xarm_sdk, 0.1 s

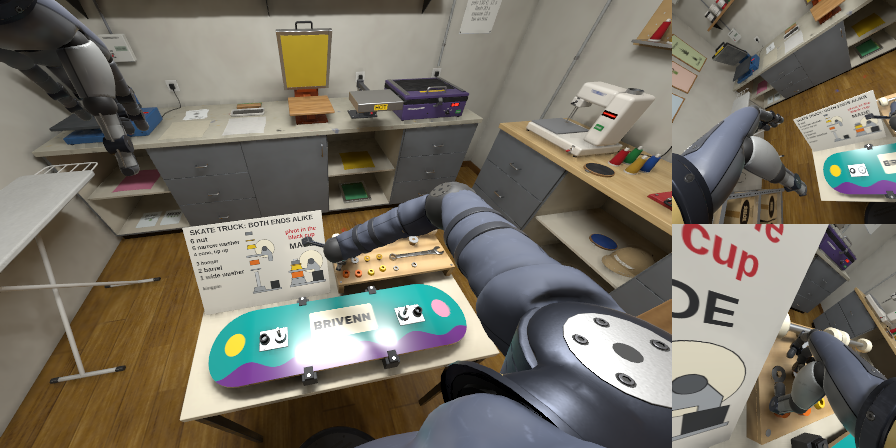R 583 -306 929, 3 -3 -100, 68 -74 4, 27, tips 16 18 107, 16 76 107, 6 43 75, -10 40 66, -22 39 59. L 468 49 1504, 0 0 -100, -100 0 0, 96, tips 15 12 123, 21 -106 124, 4 -106 125, -13 -107 122, -28 -104 102. Base. Camera 123 -38 1629, 64 -33 -70, -46 -89 0
right.set_servo_cartesian([583.5, -306.3, 928.9, 177.6, 0.1, 42.6])
right.set_gripper_position(237)
right.move_thumb(16.3, 17.8, 106.7)
right.move_index(16.4, 75.7, 107.2)
right.move_middle(6.3, 43.4, 74.8)
right.move_ring(-10.0, 40.5, 66.3)
right.move_little(-21.7, 39.2, 59.3)
left.set_servo_cartesian([468.0, 48.5, 1504.2, 179.9, -0.1, -89.9])
left.set_gripper_position(850)
left.move_thumb(15.1, 12.0, 123.1)
left.move_index(21.1, -105.6, 124.2)
left.move_middle(4.0, -106.2, 125.3)
left.move_ring(-12.5, -106.9, 121.5)
left.move_little(-28.1, -104.4, 102.2)
base.move(0.0, 0.0, 0.0)

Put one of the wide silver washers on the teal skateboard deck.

right.set_servo_cartesian([582.0, -306.6, 918.8, 177.7, 0.1, 42.6])
right.set_gripper_position(172)
right.move_thumb(16.3, 22.7, 106.7)
right.move_index(16.4, 70.8, 108.1)
right.move_middle(6.3, 43.5, 74.9)
right.move_ring(-10.0, 40.5, 66.4)
right.move_little(-21.5, 39.2, 59.2)
left.set_servo_cartesian([468.1, 48.3, 1504.1, 179.9, -0.1, -89.9])
base.move(-0.1, 0.0, 0.0)
